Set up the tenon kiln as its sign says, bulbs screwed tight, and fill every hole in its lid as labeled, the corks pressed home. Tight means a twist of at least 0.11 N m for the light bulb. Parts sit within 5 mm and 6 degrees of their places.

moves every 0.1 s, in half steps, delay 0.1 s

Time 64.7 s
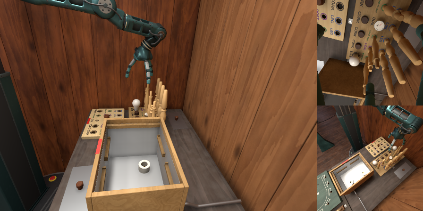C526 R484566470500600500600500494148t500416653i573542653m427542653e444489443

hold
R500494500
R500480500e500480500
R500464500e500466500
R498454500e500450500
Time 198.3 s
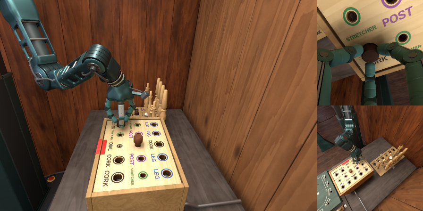C526 R472583382500600500429500430028t500478651i519511652m480511651e406552399

R497464533t500495501i506503500m496502501
R497476559t500495502m496502501
R496494583499498497500
R496516600500498496500
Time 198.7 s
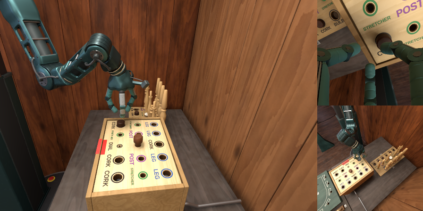C526 R471578394501600499429500429039t500473652i524514652m476514652e405553403

R496534609502498496500t500499500m499501500
R495546612503498497500
R494550610
R493552607503500497500
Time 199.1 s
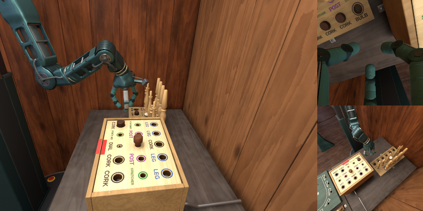C526 R470587418503600500430502428040t500472652i525514652m475514652e396557413

R494554610504500495500
R495554608502498494500
R495554608502498494500
R495554608504498495500
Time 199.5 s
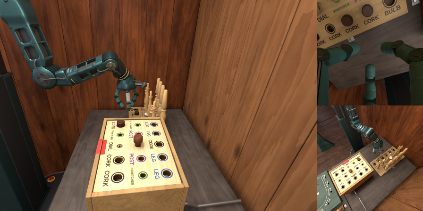C526 R469599442506600501431505428041t500472652i525514652m475514652e390558418

R496556609504498495500
R504556607
R508556607503500497500
R516558604504500500500
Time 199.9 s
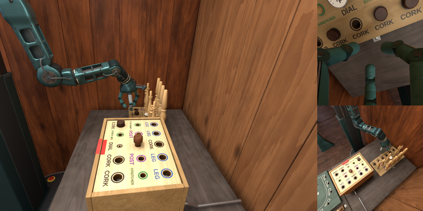C526 R469611466508600503432508427041t500472652i525514652m475514652e393557423

R523558596506502502500
R532556576506504502500
R534552555504506502500t500502500i498499500m502499500
R523546529t500505500i496498500m504498500
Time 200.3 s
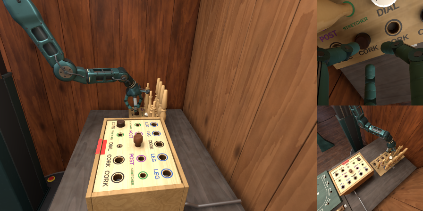C526 R475624483506600505430508429040t500472652i524514652m475514652e404552433

R511540509502502501500
R504528500502502501500t500505500i496498500m504498500
R503512499t500504500i496498500m504498500
R501504498t500504500i496498500m504498500
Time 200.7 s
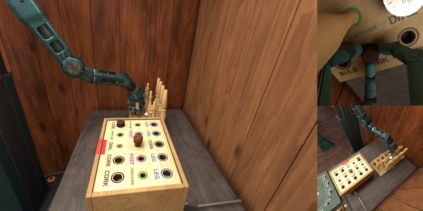C526 R476630484506600506429508430029t500478652i520512652m480512652e408550436

Rt500505500i496498500m501499500
Rt500506497i492495496m508495496
Rt500519490i476486485m525486485
R500500500t500525485i469482477m532482477
R500484500i470483479m531482479
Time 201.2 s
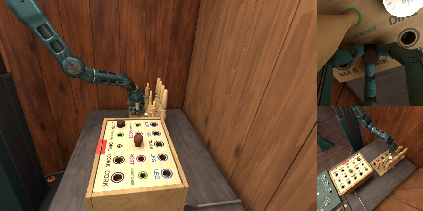C526 R476630484506600506429508430024t500481652i517510652m482511652e408550436

R499466497t500523487m530483479
R493454491501496498500
R485446479500492496500
R483434456498490495500t500524486i469482477m532482477
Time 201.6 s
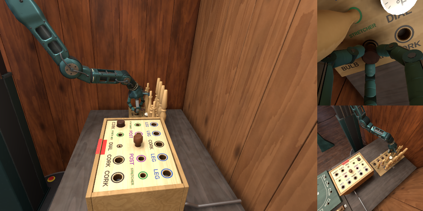C526 R475622483507600506430509429023t500482651i517510652m482510651e403553432

R487426436496490494500t500527484i465480473m535480473
R500424420497490497500t500530480i462479468m538478468
R512426408496492498500t500532479i461478466m540477466
R522434399t500531479
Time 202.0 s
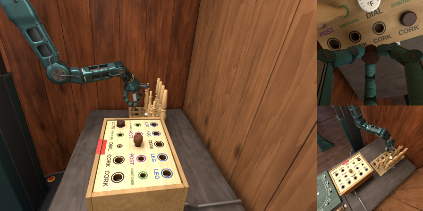C526 R474606468510599505436511424023t500482651i517510651m482510651e396556424

R528442395499500502500
R533448393501502503500
R535450393501502503500
R536452391500504504500
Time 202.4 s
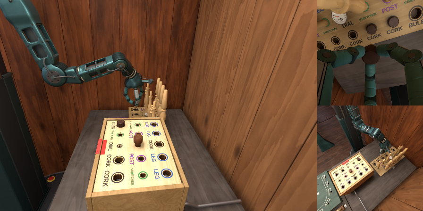C526 R480594445510599505436510424022t500482651i517510651m482510651e401555418

R536452391
R535454393501502503500t500529482i463479469m538479469
R537454394501504503500t500523487i468483477m532482477
R538454392t500522488i470484479m530483479
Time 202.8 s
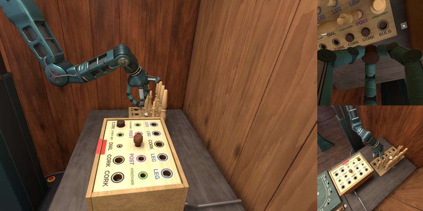C526 R487584422508599507434510425023t500482651i517510651m482510651e411551410

R538456392499504502500i470484479m530483479
R537466390499504502500t500522488i470484479
R537476388499504502500
R538486386
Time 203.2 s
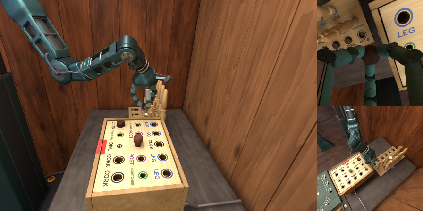C526 R495575398507600506432509427023t500482651i517510652m482510651e422543398

R538494386500504500500
R538500386500504500500t500524487i468483477m532482477
R535502389498504499500t500527484i465481473m535480473
R531508403t500530481i462479468m538478468
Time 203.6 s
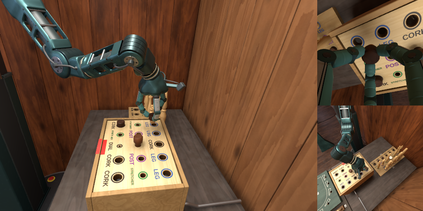C526 R504574373506600507430509429023t500482651i517510651m482510651e431530384

R525514424500502500500t500531480i460478466m540478466
R515520454i460479466m540478466
R507522477498502499500i460479466m540478466
R502516494t500529482i462480469m538479469
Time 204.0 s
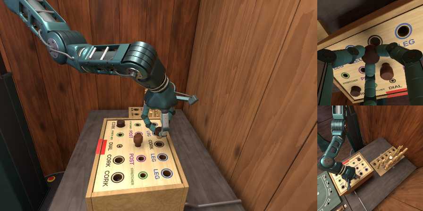C526 R508578358506600507429509430022t500482651i517510651m482510651e436520377

R500506500t500524487i468483477m532482477
R499502502t500522488i470485479m530484479
Ri470485479m530483479
Ri470485479m531483479
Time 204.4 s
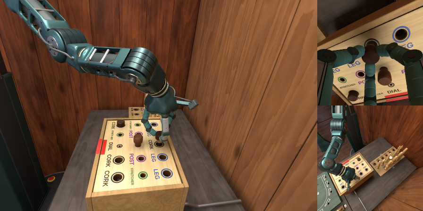C526 R508579358507600506429509430023t500482651i517510651m482510651e436520377

R502506501i470485479m531483479
R503514499i469485479m531483479
R503518499i469485479m531484479
R500518500i469485479m531484479
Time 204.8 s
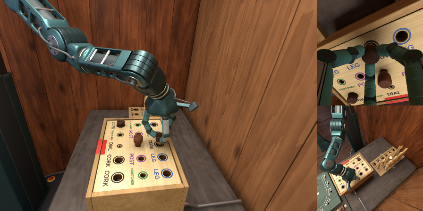C526 R509581358507600506429509430023t500482651i517510652m482510651e437519377

R498520499i469485479m531484479
R500522500t500523487i468484477m532482477
R502524501t500527484i464482472m536480472
R502524501t500522488i469485479m531484479
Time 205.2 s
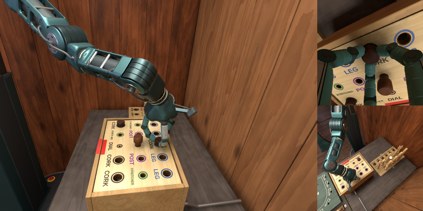C526 R508585358507600506429509430023t500482651i517510651m482510651e437518376

R500524500t500523487i468484477m532483477
R500530500t500527484i465482473m536481473
R500534500t500530481i462480468m538479468
R500534500t500532479i461478467m539477467
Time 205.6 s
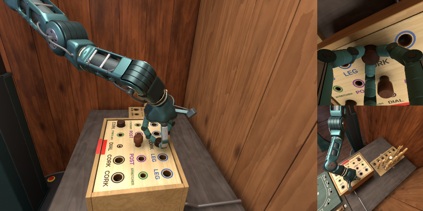C526 R509586358508600506429510430022t500482651i517510651m482510650e439515375

R500534500
Rt500531479
hold
hold
R500522500
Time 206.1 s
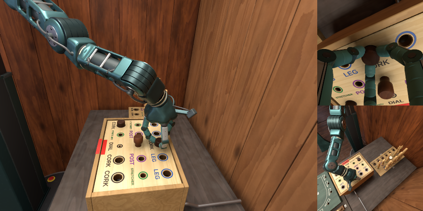C526 R509586358508600506429509430022t500482650i517510650m482510650e439514375

R500512500
R500504500501500503500
R500496500
R500494500
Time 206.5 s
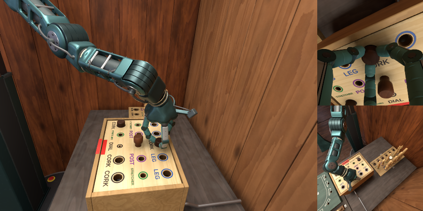C526 R509586358506600506429508430022t500482651i517510651m482510651e437518376

hold
hold
R500498500t500524486i469482478m532482478
Rt500509496i488493494m512493494
Rt500499500i500500501m500500501
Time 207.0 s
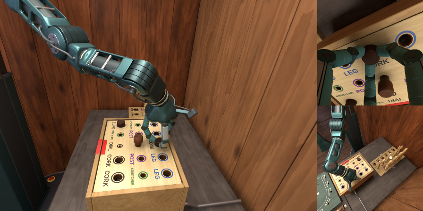C526 R509586358506600506429508430023t500482651i517510651m482510651e437518376

R500494500t500499500i501500500m499500500
R500482500t500499499i501500499m499500499
R499470502t500499499i501501499m499500499
R498466514t500495500i504502499m497502499
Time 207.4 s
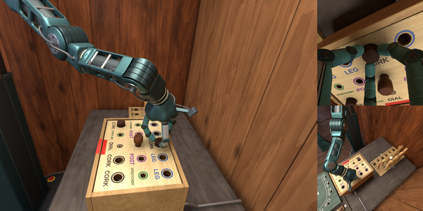C526 R509583358507600506429509430027t500480651i519511651m480512651e437519377

R495468533499500502500t500499502i500500501m500500501
R495474559498502504500t500498501
R493482586498504504500t500506498i491495497m509495497
R491488607497504503500t500502501i499499501m501499501
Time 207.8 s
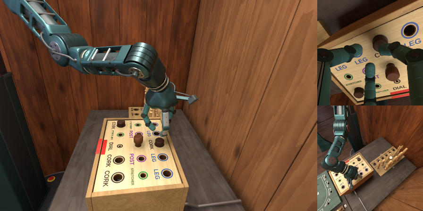C526 R508576367505600505428507431029t500477652i519511652m480512652e434528385

R489488617497504503500t500502500i497498499m503498499
R490490619498506504500t500508497i490494495m510494495
R489490621498506504500t500499501i502501501m499500501
R492492620498504504500
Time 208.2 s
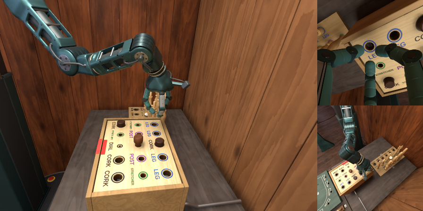C526 R506574392503600503425504434013t500484650i511507649m488507649e430537399

R492494615497504503500
R491500600497504503500
R492508583498502504500
R494522556
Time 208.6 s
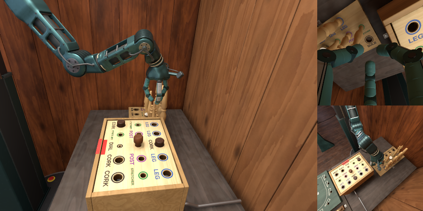C526 R504573416501600500423501436025t500479653i518511652m482510652e428540411

R498534532500502500500t500503500i498499500m502499500
R497542512t500506500i496498500m504498500
R499540502
R501528498t500506500i496498500m504498500
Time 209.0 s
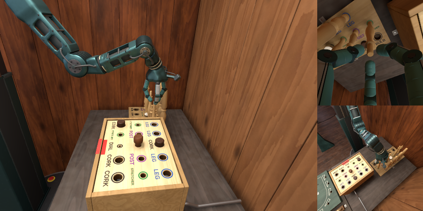C526 R503581422500600500423500437020t500483653i516509652m484509652e426542413

R500516500t500506500i496498500m504498500
Rt500506500i496498500m504498500
R500502500t500506500i496497500m504498500
Rt500501500i499500500m501500500
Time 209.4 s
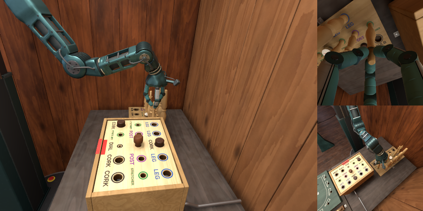C526 R503584422500600500423500436010t500489653i513507653m488507653e425543413

Rt500507495i490495494m509495494
R500498500t500514491i482489488m518489488
R500484500t500519488i476486483m524486483
R500466500i477487484m523487484
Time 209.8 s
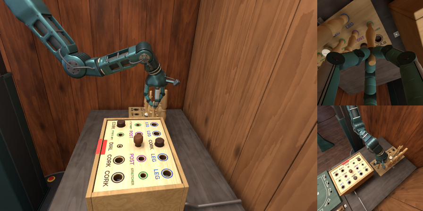C526 R503583422500600500423500436006t500491652i511506652m489506652e426543413

R499452497
R499444493502502501500t500517490
R499430482504508502500
R498418469504514502500
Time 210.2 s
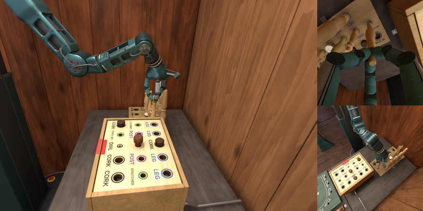C526 R503572421500600501422501438006t500492651i511506652m489506652e429540412

R496404457506520502500
R493394448507524503500
R492390445507524503500
R491392442509526504500
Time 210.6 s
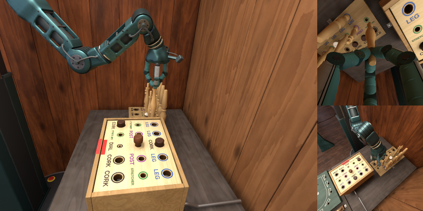C526 R502551411500600505413502450005t500492651i511506652m489506652e436533405

R493398439509526504500
R494408435508526506500
R495432427502526505500
R498456415497526503500
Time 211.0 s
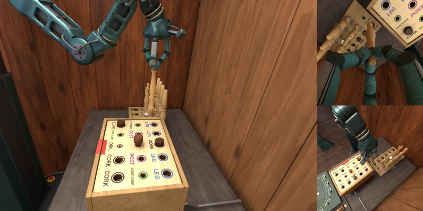C526 R500530397499599512405502469005t500492651i511506652m489506652e443522395

R500474400493526501500
R501484388489528500500
R502490380490530498500
R501494377492532499500
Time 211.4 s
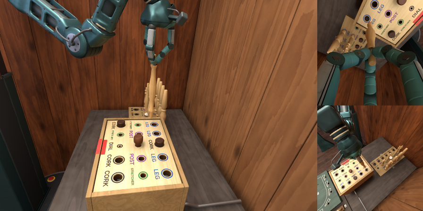C526 R500525375500600507401501489005t500492651i511506652m489506652e442516384

R499498376492534499500
R497498380494532500500
R493502380496532500500
R489506385496532500500
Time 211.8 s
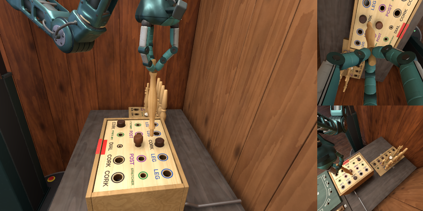C526 R500524348501600503401500514005t500492651i511506652m489506652e440510373

R490512399496528500500i477488483m523488484
R492518419496522500500
R494522450497514501500
R498524478497508501500i477488484m523488484
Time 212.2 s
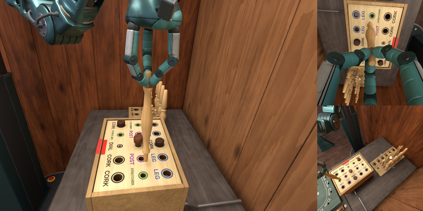C526 R497527327500600501405500533005t500492651i511506651m489506652e437506366

R500516494
hold
hold
Rt500516491i477488484m523488484
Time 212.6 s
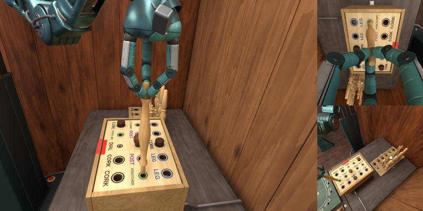C526 R497530326500600500406500535005t500492651i511506651m489506652e437507366

R500500500i477488484m523488484
R501506503i477488484m523488484
R501514503i477488484m523488484
R501518503i477488484m523488484
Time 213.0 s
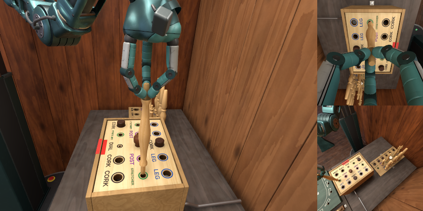C526 R497532326500600500406500535005t500492652i511506651m489506652e437508367

R499520502i477488484m523488484
R500526500i477488484m523488484
R500530500i477488484m523488484
R500530500i477488484m523488484
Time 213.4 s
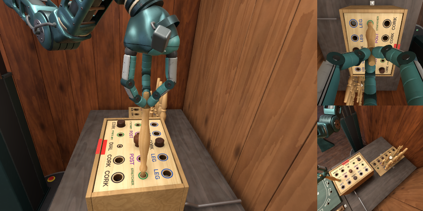C526 R498537326500600500406500535005t500492652i511506651m489506652e435511368

R500528500t500512493i482491489m518491489
R499520502t500504498i493497497m507497497
R500508500t500499500i501500500m499500500
Rt500499500
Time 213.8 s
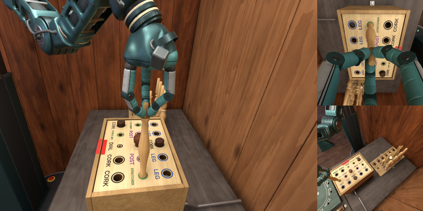C526 R498541326500600500406500535009t500490652i512507652m488507652e435513368

Rt500498500i501501500m499501500
Rt500498500i501501500m498501500
Rt500493500i505503500m495503500
Rt500491500i507504500m493504500
R499496502t500492500i505503500m495503500
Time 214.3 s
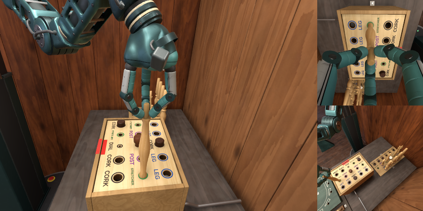C526 R498542326500600500406500535020t500483652i516509652m483510652e435514368

R499484502i502501500m498501500
R500472500
R499458502
R500456511t500495500i504502500m496502500
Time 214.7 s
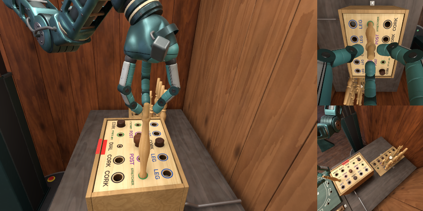C526 R497536326500600500406500535026t500479652i519511652m481511652e436511368

R499464530500496500500
R501480555500490500500
R509500579500486500500
R514516597501482503500
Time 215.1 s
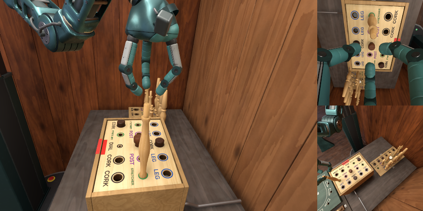C526 R498531337501600499404501529035t500474652i522513652m478513652e437513372

R515530610501478503500
R518536613500478500500
R520538614500478500500
R520536614502478501500
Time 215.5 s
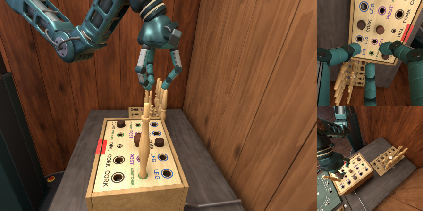C526 R502538361500600499401500513035t500474652i522513652m478513652e438523385

R519536616502476501500
R520536614502476501500
R520538614502478501500
R520538614501478498500
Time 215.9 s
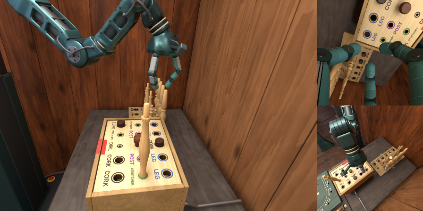C526 R506546386499600500400499495035t500474652i522513652m477513652e438529399

R520538614501476498500
R520536614500476500500
R520536614502478501500
R521536612502478501500
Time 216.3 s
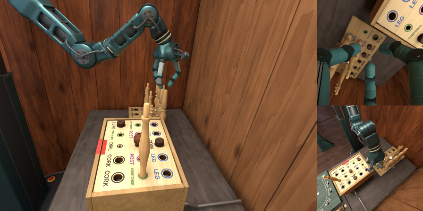C526 R511555411500600500402499478035t500474652i522513652m477513652e438532411

R520538614501478498500
R519538607501478498500
R515540595501480498500
R514540573501486498500
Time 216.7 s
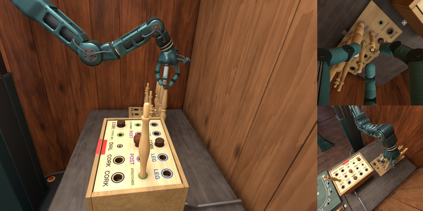C526 R515563435500600499407500462035t500474652i522513652m477513652e438531422

R509544542500492500500
R503546519502496501500
R500550506
R500550500501500498500t500504500i497498500m503498500
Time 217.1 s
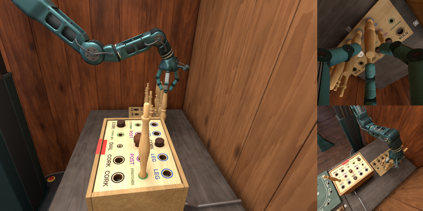C526 R516573441499600500409499458035t500474652i522513652m477513652e437532424

R500548500i496498500m504498500
R500538500t500504500
R500524500t500504500i496498500m504498500
R501512498t500504500i496498500m504498500
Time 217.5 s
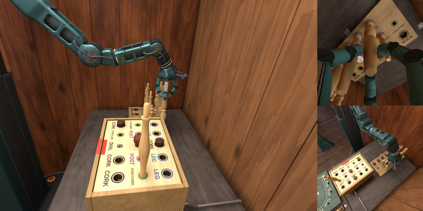C526 R516582441500600500409500458026t500479652i519511652m481511652e435534424

Rt500504500i496498500m504498500
Rt500504500i496498500m504498500
Rt500502499i497498498m503498498
Rt500509495i488493493m512493493
R500494500t500516491i479488487m521488487
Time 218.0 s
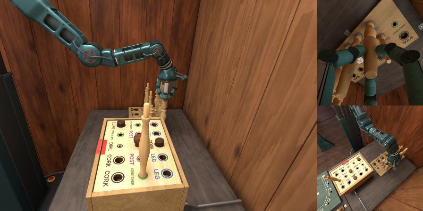C526 R516582441500600500409500458020t500482652i516509652m484509652e435534424

R500478500t500518490i477487485m523487485
R501462498t500517491
R500454496
R501450483500502500500
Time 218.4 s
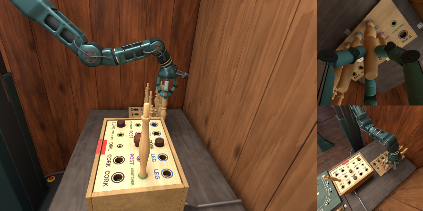C526 R516577440500600500409500458018t500484651i515509652m485509651e436533424

R505446461500504500500
R509444437501508498500
R510444413501510498500
R511440399501512498500
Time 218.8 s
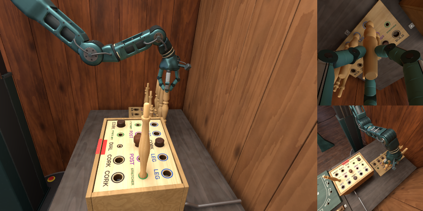C526 R517565430501600500407501463018t500484651i515509652m485509651e439531418

R512438392501512498500
R512440392501512498500
R512442392501512498500
R509442393501512498500
